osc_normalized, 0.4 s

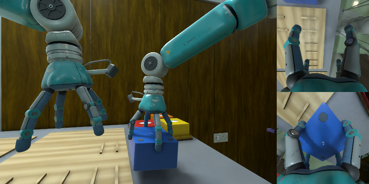R 496 -37 110, 0 7 -100, 18 -98 -7, 110, tips 0 -61 125, 63 0 124, 0 63 125, -64 0 124. L 383 129 175, 1 -13 -99, -52 -84 11, 126, tips 0 73 123, 73 0 123, 0 -73 123, -73 0 123. Base. Head 0 0. Camera 167 0 244, 100 0 0, 0 -100 0

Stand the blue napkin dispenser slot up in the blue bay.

[-0.051, -0.096, 0.323, 0.421, 0.068, -0.045, -0.51, 0.000, 0.000, 0.000, 0.000, 0.000, 0.000, 0.000, 0.000, 0.000, 0.000, 0.000, 0.000, 0.079, -0.095, 0.231, -0.424, 0.044, 0.154, -1.00, 0.000, 0.000, 0.000, 0.000, 0.000, 0.000, 0.000, 0.000, 0.000, 0.000, 0.000, 0.000, 0.000, 0.000, 0.000, 0.000, 0.000]
